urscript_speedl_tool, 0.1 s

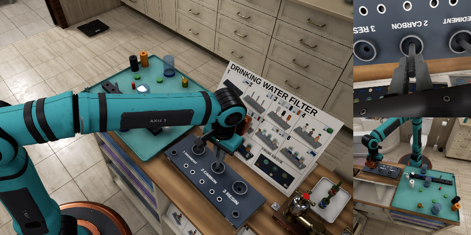R 119 724 485, 0 100 -1, -73 1 69, 11. Camera 844, -2 74 67, 100 3 0

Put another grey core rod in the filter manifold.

speedl(in_tool([0.000, -0.001, 0.022, 0.00, 0.00, 0.00]), a=5)
rq_move(255)
